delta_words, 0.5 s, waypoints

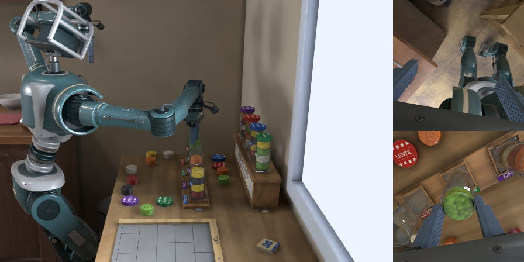R 4 606 1768, 1 100 1, -21 1 -98, 44. L -487 347 2110, 0 100 0, 52 0 -85, 110. Base. Camera 761, 1 31 95, 100 -2 0

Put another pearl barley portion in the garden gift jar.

R left 5 up 13 tipaway 0 open 13
